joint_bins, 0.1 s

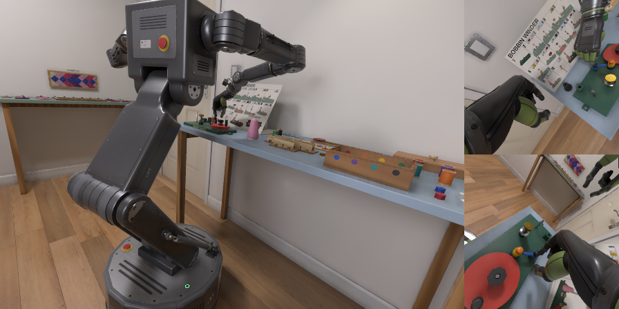R joints 85 29 -105 105 88 -37 -11, 397 27 877, 0 2 -100, 8 100 2, 13, tips 15 27 124, 15 66 126, 6 43 74, -10 40 66, -21 39 60. L joints 54 69 -41 117 84 -71 2, 444 262 1015, 1 0 -100, -77 64 -1, 13, tips 15 -27 124, 15 -67 125, 6 -44 74, -10 -41 66, -21 -40 60. Torso joints 423. Base. Camera -595 -603 1005, 85 45 -28, 49 -87 9

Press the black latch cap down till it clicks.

130 129 130 129 130 126 129 97 128 121 128 128 137 127 128 128 128 128 128 128 128 128 128 128 128 128 128 128 128 128 33 128 128 128 128 128 128 128 128 128 128 128 128 128 128 128 128 128 128 128
